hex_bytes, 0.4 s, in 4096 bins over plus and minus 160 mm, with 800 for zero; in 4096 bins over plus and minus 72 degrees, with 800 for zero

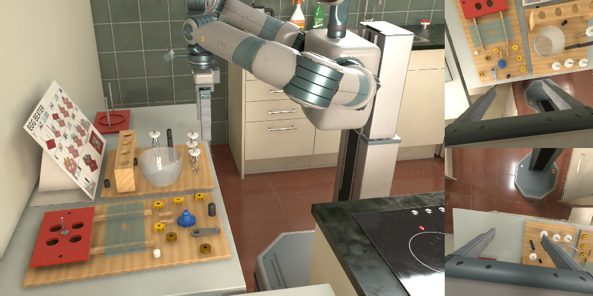R -90 471 1523, 0 100 0, 13 0 -99, 128. L -57 478 1072, 0 100 0, -13 0 99, 128. Base. Camera 743, -1 46 89, 100 1 0

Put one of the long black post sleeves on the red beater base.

7D07FF8158018038000008308008167FF7FD800000BEB7F1844
